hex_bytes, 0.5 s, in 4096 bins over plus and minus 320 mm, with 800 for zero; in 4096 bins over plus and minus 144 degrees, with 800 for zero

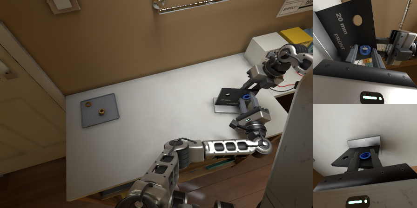R 355 589 435, -30 95 2, 95 30 -7, 32. L 349 595 403, 7 0 100, 44 -90 -3, 41. Base. Camera 690, -3 84 54, 100 4 0

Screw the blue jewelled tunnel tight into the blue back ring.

800800800800800800FFF7FF8037FF8007FF5A4A1B800800800
